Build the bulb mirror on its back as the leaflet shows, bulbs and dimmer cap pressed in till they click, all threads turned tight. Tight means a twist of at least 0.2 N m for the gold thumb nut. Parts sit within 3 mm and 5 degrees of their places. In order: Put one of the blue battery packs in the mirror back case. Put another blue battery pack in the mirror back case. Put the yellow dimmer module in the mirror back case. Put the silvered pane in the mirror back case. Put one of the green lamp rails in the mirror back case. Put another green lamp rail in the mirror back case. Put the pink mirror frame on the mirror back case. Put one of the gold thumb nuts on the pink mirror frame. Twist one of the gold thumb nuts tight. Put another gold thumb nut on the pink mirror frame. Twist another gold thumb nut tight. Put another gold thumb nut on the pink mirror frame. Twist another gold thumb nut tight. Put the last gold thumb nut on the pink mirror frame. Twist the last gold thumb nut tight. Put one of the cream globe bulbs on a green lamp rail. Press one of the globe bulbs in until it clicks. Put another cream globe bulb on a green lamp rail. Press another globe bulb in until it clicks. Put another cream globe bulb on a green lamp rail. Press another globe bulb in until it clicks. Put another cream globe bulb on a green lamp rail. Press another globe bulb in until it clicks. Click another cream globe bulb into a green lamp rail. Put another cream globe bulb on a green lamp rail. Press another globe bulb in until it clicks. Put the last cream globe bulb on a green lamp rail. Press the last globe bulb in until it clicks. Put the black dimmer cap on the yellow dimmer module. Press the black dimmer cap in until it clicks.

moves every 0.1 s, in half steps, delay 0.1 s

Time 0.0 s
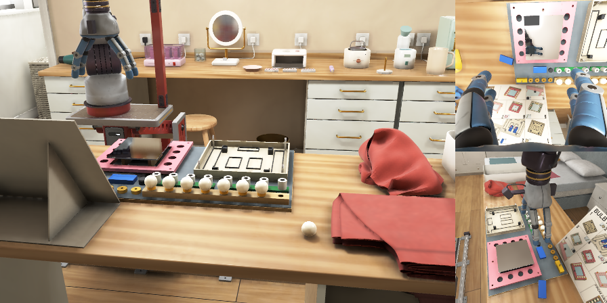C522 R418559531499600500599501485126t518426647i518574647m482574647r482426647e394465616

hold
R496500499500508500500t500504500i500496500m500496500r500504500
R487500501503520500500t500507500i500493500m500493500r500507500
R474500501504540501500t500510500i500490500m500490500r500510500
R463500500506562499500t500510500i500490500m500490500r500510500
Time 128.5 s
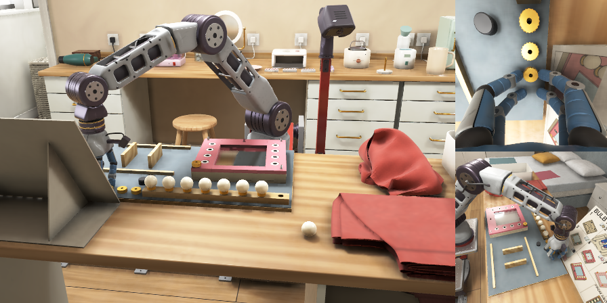C522 R417625498501600500485500401023t518480647i518519647m482517647r482485647e482539563

Rt500515494i500478491m500482492r500518492
R500498500m500487494
R503482502500498500500t500513496i500482493m500494498r500506498
R509462509500490500500t500508497i500488496m500500501r500500501
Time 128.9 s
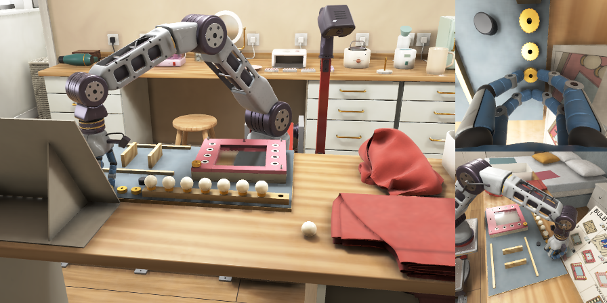C522 R417624499501600500485500401019t518482646i518517646m482507642r482495642e482539563

R526450526499472502500t500507498i500490497m500502501r500498501
R544450542500454500500
R559454552500440500500
R564466558502432501500t500509497i500487496m500498499r500502499
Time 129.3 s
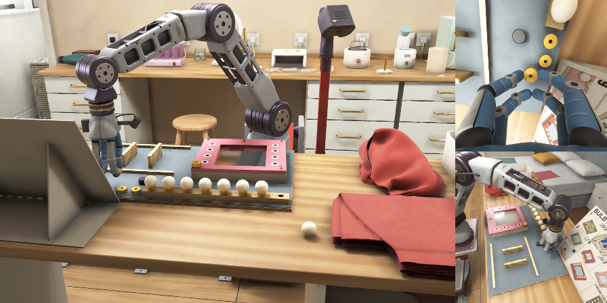C522 R423615505501600500510500401020t518482647i518518647m482509644r482493643e487532569

R567472561502428501500t500511496i500485494m500496498r500504498
R569478562501428498500t500512496i500483494m500494498r500506498
R570482563501428498500t500513495i500482493m500493497r500507497
R572484564500428500500t500514494i500480491m500492496r500508496
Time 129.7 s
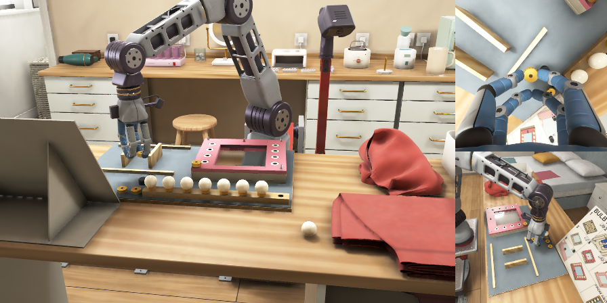C522 R440609520500600500565500424019t518482647i518517647m482507643r482495643e504519585

R575488564500428500500t500515494i500479491m500491496r500509496
R575490567500428500500
R576492569501428498500
R576492569503428500500
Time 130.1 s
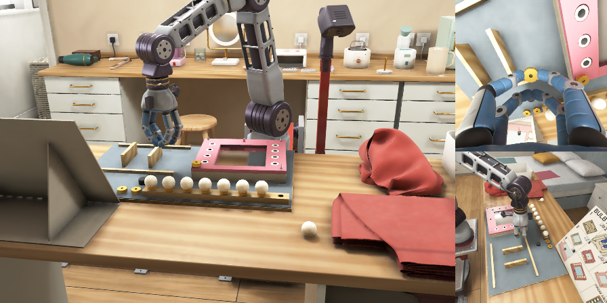C522 R456607534500600500595500468019t518483646i518517647m482507643r482495643e518513599

R577496571503428500500
R578500573501426498500
R577502575500426500500
R573506573500430500500
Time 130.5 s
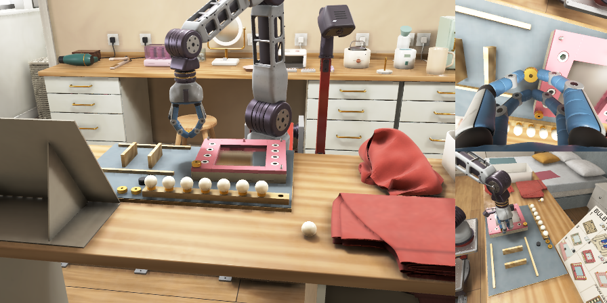C522 R471606548500600500599500515019t518483646i518517647m482507643r482495643e530510611

R565512564501438498500
R551516552501450498500
R531516532503470500500
R512516514503488500500
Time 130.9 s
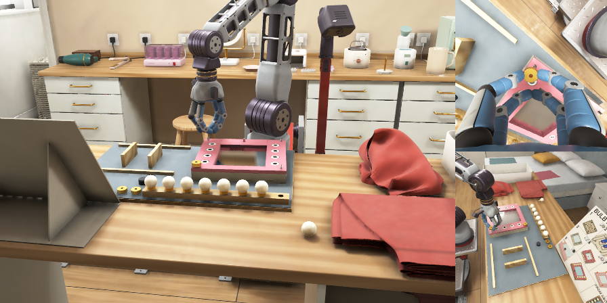C522 R484609560500600500584500554019t518483646i518517647m482507643r482495643e542511625

R503512502
R500506500
hold
hold
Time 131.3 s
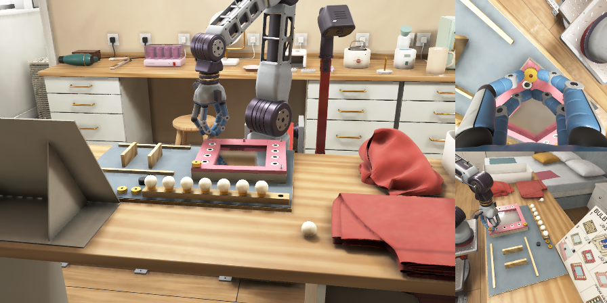C522 R485611561500600501583499556019t518483646i518517647m482507643r482495643e543511626

R500500500
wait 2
R500504500
R499508502
R499510502
R500510500
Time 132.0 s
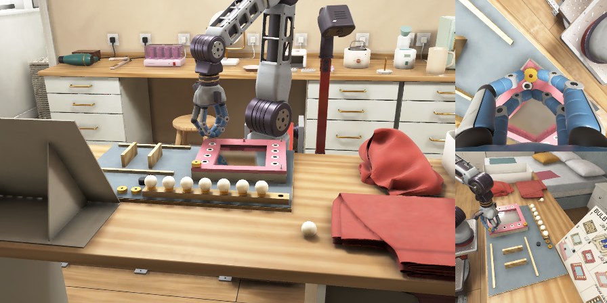C522 R485613561500600501583499556019t518483646i518517647m482507643r482495643e543511625

R500512500
R500510500
R500508500
hold
